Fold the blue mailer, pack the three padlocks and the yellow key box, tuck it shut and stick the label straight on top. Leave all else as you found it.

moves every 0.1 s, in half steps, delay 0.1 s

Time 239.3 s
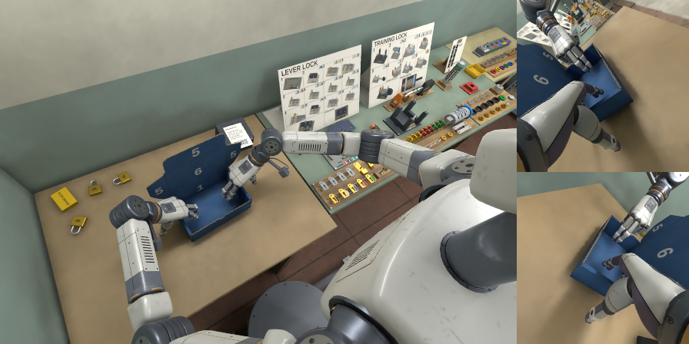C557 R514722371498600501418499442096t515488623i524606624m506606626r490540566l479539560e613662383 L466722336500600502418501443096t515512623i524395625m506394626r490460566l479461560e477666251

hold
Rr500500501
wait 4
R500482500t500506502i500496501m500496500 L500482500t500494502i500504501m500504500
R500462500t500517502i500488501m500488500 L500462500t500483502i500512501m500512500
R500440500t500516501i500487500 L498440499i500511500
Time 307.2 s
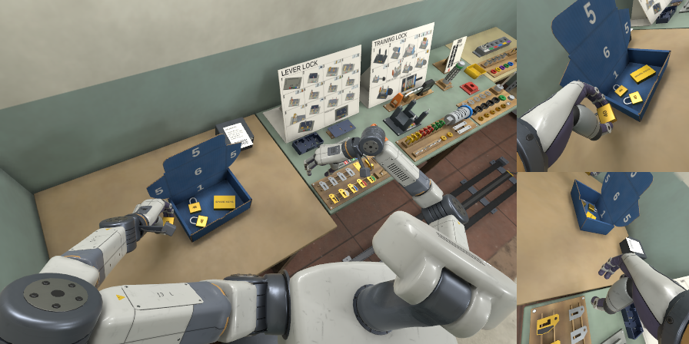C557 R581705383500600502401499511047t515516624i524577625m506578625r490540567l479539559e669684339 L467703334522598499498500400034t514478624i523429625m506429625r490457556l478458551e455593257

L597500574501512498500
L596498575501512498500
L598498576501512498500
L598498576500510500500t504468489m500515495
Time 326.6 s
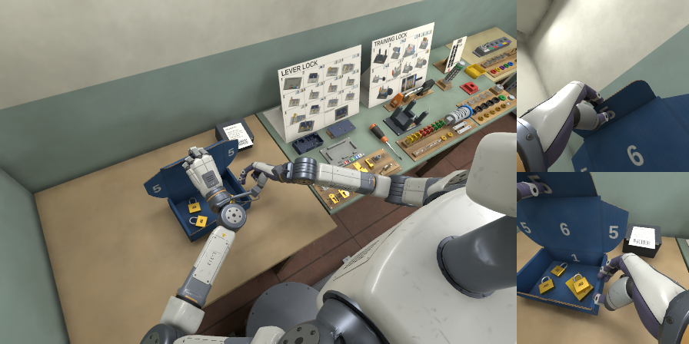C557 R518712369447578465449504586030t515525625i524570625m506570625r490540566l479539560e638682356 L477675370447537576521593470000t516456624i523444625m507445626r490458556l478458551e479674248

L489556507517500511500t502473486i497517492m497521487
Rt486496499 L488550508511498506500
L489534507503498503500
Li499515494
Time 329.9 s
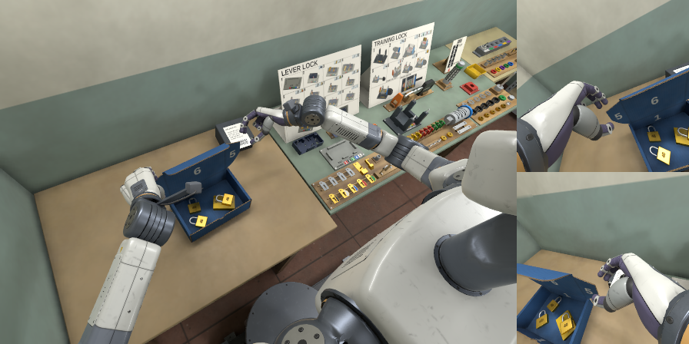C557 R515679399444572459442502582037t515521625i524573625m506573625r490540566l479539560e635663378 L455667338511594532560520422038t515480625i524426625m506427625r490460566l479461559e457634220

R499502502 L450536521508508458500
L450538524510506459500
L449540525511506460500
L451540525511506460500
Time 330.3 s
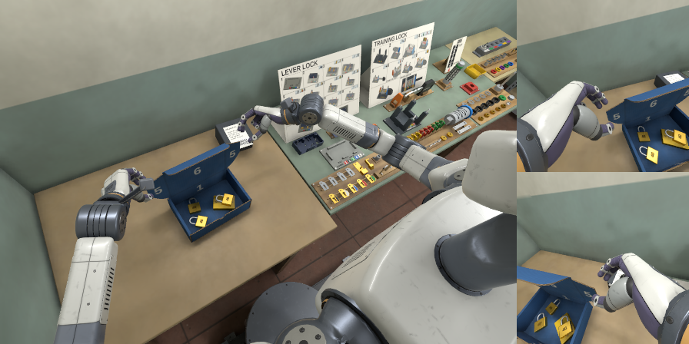C557 R515680400444572459443501582037t515521625i524573625m506573625r490540566l479539560e635663378 L445673342538585536560507420038t515480625i524426625m506427625r490460566l479461559e457638224

R500500500 L460534521509506466500
L471528517509504473500
L484516510505502484500
hold
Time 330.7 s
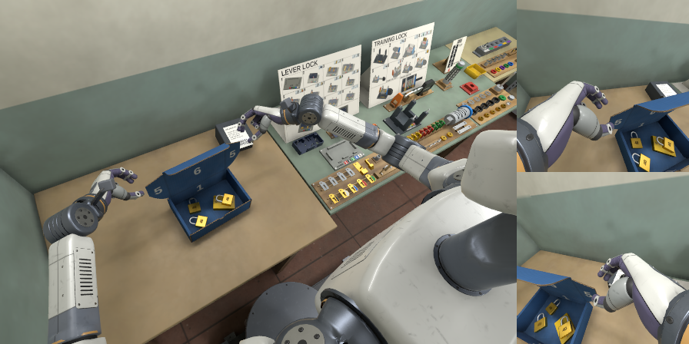C557 R515680400444572459443502582037t515521625i524573625m506573625r490540566l479539560e635663378 L438679346557573539558499418038t515480625i524426625m506427625r490460566l479461559e458644232

hold
L500500500
hold
hold
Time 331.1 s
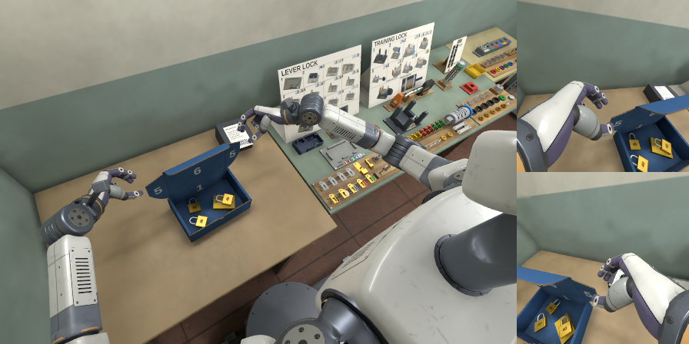C557 R515680400444572459443502582037t515521625i524573625m506573625r490540566l479539560e635663378 L438680346557572540558499418038t515480625i524426625m506427625r490460566l479461559e458644232

hold
hold
L504498498
hold
hold
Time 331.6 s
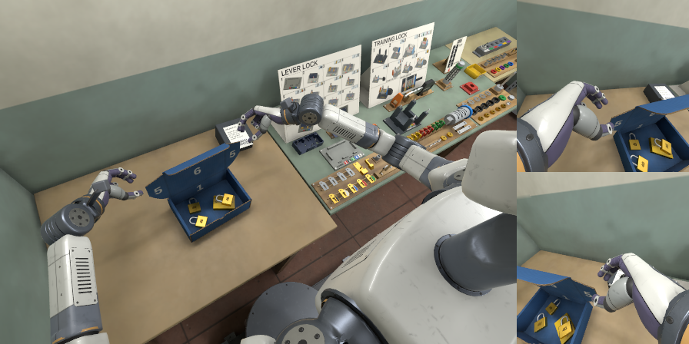C557 R515680400444572459443502582037t515521625i524573625m506573625r490540566l479539560e635663378 L439679346557572540558499418038t515480625i524426625m506427625r490460566l479461559e458644231

hold
R492510494499500502500t500505500i500495500m500495500 L509510505t500495500i500504501m500504501
R487520487500500503500 L519520508
R479532481t500505500i500495500m500495500 L527532514t500495500i500505500m500505500
R475536480t500505500i500495500m500495500 L529536515t500495500i500507500m500506500
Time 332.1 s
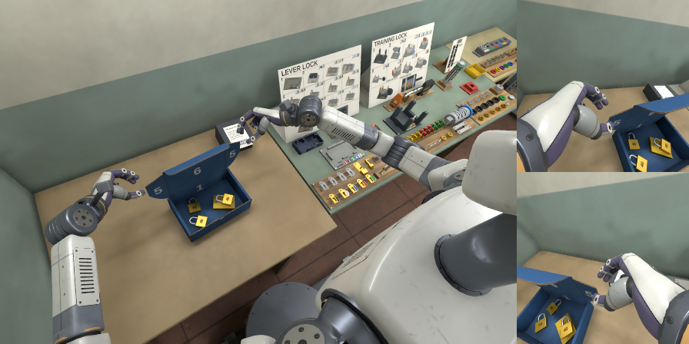C557 R513683398443572460443501582028t515525625i524568625m506568625r490540566l479539560e634665377 L442683347557572540558499418029t515475625i524430626m506431626r490460566l479461559e458646232

R470538476t500505500i500495500m500495500 L531540520t500496500i500507500m500506500
R472536480t500505500i500495500m500495500 L529536518t500495500i500506500m500505500
R481522485t500505500i500495500m500495500 L520524514t500496500i500507500m500506500
R492508494t500505500i500495500m500495500 Lt500496500i500507500m500506500
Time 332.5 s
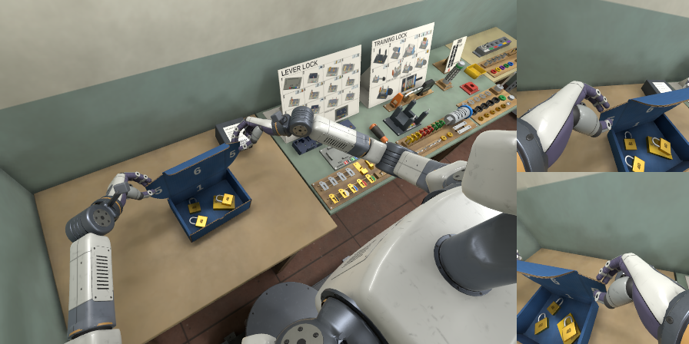C557 R508689394443572459442501582015t515531625i524562625m506562625r490540566l479539560e629669374 L447689351557572539558499418016t515470625i524439626m506438626r490460566l479461559e460649234

Rt500505500i500495500m500495500 Lt500495500i500507500m500506500
R502500501t500505500i500495500m500495500 Lt500495500i499507500m500506500
Rt500505500i500494500m500495500 Lt500495500i499506500m500506500
Rt500505500i500494500m500495500 Lt500495500i500505499m500506500
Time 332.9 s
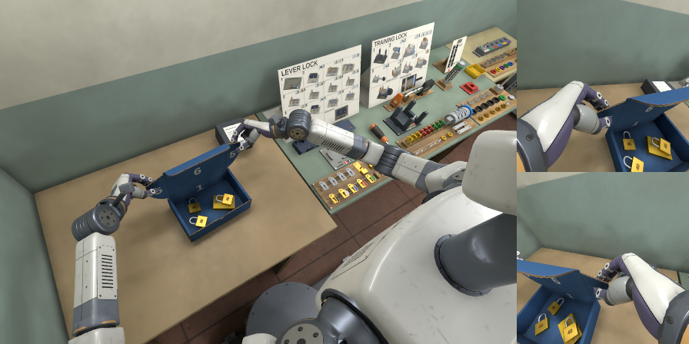C557 R508689394443572460443501582003t515537625i524555626m506555625r490540566l479539560e629669374 L447689351557572540558499418003t515464625i524446627m506446626r490460566l479461559e460649234

R501500496500508500500t500505500i500495500m500495500 L504500498499492502500t500495500
R504500488500518500500t500505498i499498499m500498499r500500499l500500499 L509502492499480502500t500495498i499505498m500502498e494482475
R506502479500528500500t501514494i498495497m500496496r500500497l500500498 L516502487499470502500t501486495i498506498m500505497r500499498l500500498e495476462
R506502474500536500500t502521491i497492496m499492495l501500497 L521502484500464500500t502478491i497509497m499508495r500500497
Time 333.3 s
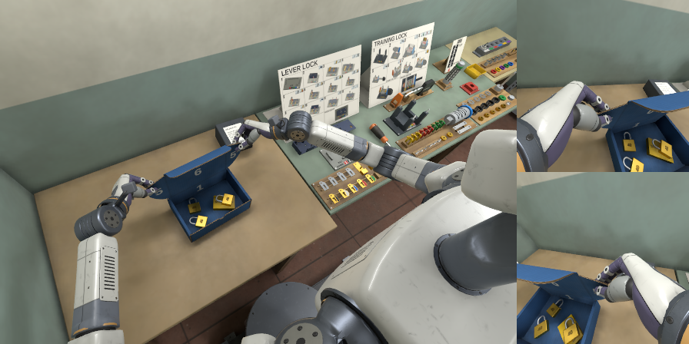C557 R508690392439572466451501587000t515539624i524552625m506554625r490540565l478539559e630673370 L448690350552573545566499425000t515464625i523451625m506448625r490460566l479461559e459646230

R504500475500540500500t503521491i498491496m499490494r500500497 L523502485501462498500t503477490i498509496m499509495r500500497l501500497
R503500474500542500500m499489494r500500497l501501497 L526502487501460498500r500500497
R501500473502542501500m500488494r500500497 L526500490502460501500t504479491i497510496m499510494r500500497l501499498
R501500470502542501500t505519492r500500497l500500498e468538438 L529498493502460501500m499511494r500500497l500500498
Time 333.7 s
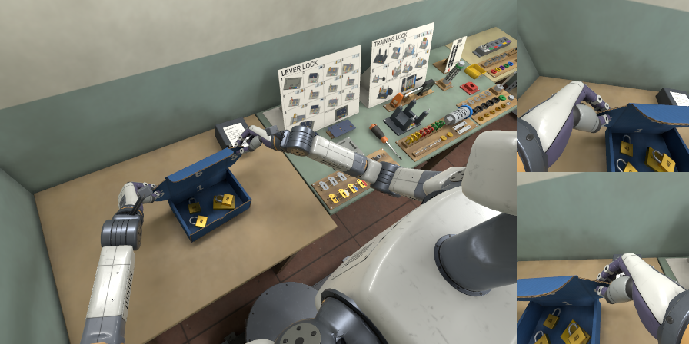C557 R510690389432572484477500597000t513541623i524552625m506555625r490540561l479540555e626682358 L451690347538573557584499446000t514461624i525450626m506447625r490460562l479460556e462649223

R497498469500540503500r500500497l500500498 L531498497503460500500
R490498468499540504500 L532500502504458498500t506481492i497511495r500499497l500500498
R484500466499540504500m498487493r500501497l500501498e447522452 L533500506504458498500e541566520
R481498466500540503500e446510472 L533500506504460498500
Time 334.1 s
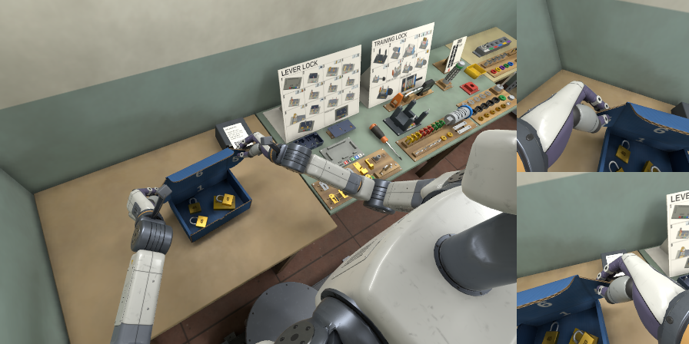C557 R510690385430571504506500600000t514541623i524554626m507554625r490540558l479540553e619687348 L455690346520572567596500471000t515461624i525448626m506449625r490459559l479460553e469660223

R481500469499538502500t505518493i497488495m498489495l500501498e446502484 L533500506504460498500i495515494m499509495r500499498l500499498
R483500471499538504500e446500484 L533500506504460498500
R484504466502538507500m499491496r499501499l500501499e447504470 L537504505507462501500
R486508460505536509500e454508455 L541508500510464503500m499507496r499499499l500499499
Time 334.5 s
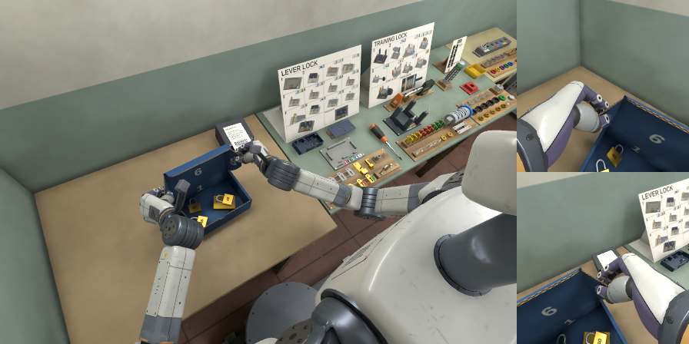C557 R508689382431570521529500596000t516540624i524555626m505551624r490541557l478541551e610688344 L458690346503570571600500495000t517461624i525446627m506450624r490458557l478459552e478671230

R494518454511528514500t502520492m501494497r500502499e479514450 L544518490516472505500
R503530448519520518500e508516452 L548530479524480509500
R517544447522508520500e539518462 L546544468527492514500
R522552451522498520500e555516473 L540554463527502514500
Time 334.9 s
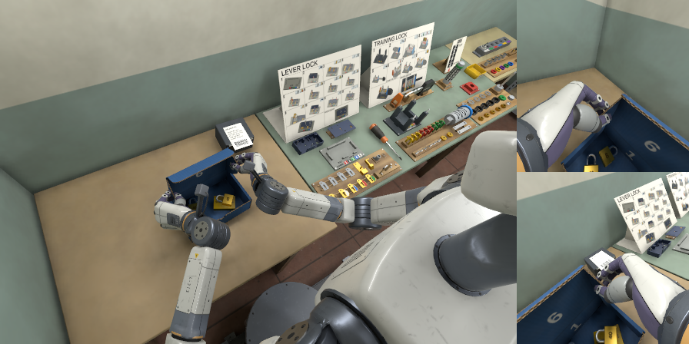C557 R509692375431559541548495588000t518540624i525557626m507553625r490543556l478542551e610691335 L464692343485560579599505515000t518461624i525445627m506449624r490458556l478458551e489679226

R524554460520494516500t499518492m499491495e558512485 L530556465521506512500t500480492m500507497r500499500
R517548473515492510500 L520550475515508510500
R507532485509494505500 L512534489
hold
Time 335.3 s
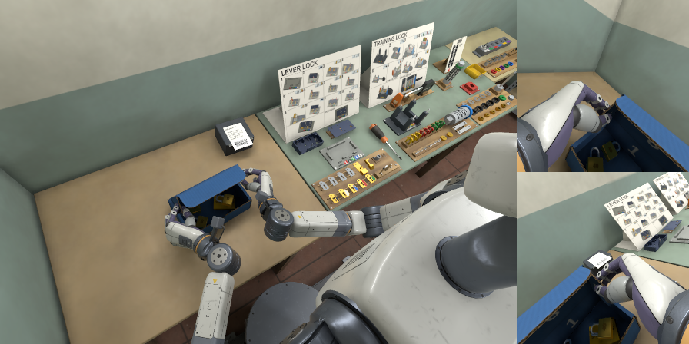C557 R514700368425546547547488587000t517540624i525556626m507553625r490543556l478542551e619692333 L469699336481545587598513515000t518462624i526445627m507449625r490457556l478458551e495680216

R495510496i495485493
R495510496497496497500
hold
Lt500490496i497509497m499504498
